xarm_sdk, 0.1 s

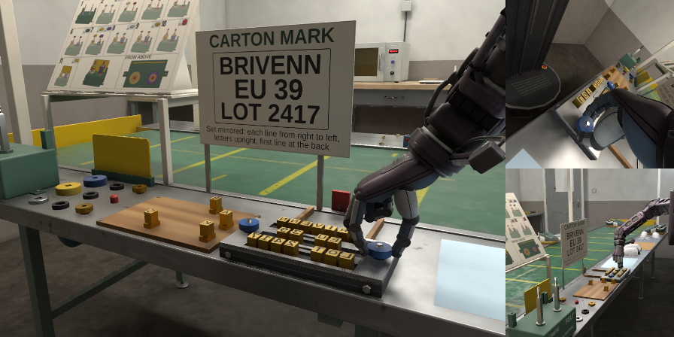R 415 -283 29, 0 0 -100, -17 99 0, 22, tips 13 21 104, 20 56 105, 5 55 105, -8 35 47, -18 35 42. Base. Camera -54 -371 242, 84 48 -24, 49 -87 -1
arm.set_servo_cartesian([414.9, -282.7, 29.1, 179.9, 0.0, -170.1])
arm.set_gripper_position(235)
arm.move_thumb(13.0, 20.9, 104.2)
arm.move_index(19.9, 56.0, 105.3)
arm.move_middle(5.4, 55.5, 105.1)
arm.move_ring(-8.4, 35.0, 47.0)
arm.move_little(-18.3, 35.3, 42.4)
base.move(0.0, 0.0, 0.0)

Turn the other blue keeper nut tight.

arm.set_servo_cartesian([414.7, -282.8, 29.6, 179.9, 0.0, -196.1])
arm.set_gripper_position(78)
arm.move_thumb(14.2, 33.1, 101.3)
arm.move_index(18.7, 49.5, 104.0)
arm.move_middle(5.0, 49.4, 103.3)
arm.move_ring(-8.6, 35.1, 47.0)
arm.move_little(-18.0, 35.4, 42.3)
